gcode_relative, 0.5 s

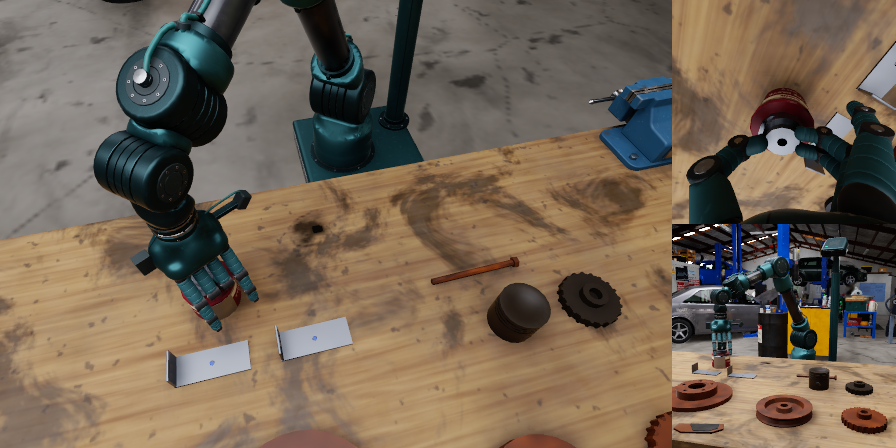R 437 -335 989, -2 -1 -100, 87 49 -2, 29, tips 0 -28 129, 35 78 145, 12 19 131, -12 21 131, -35 78 145. Camera 775 -200 1544, -57 14 -81, 24 97 0

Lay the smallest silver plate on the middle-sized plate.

G91 G1 X0.3 Y-0.1 Z-5.5 A0.0 B0.0 C0.0 S31.5
M100 (thumb) 0.0 -18.3 8.9
M100 (middle) 0.0 14.8 6.6
M100 (ring) 0.0 14.8 6.6
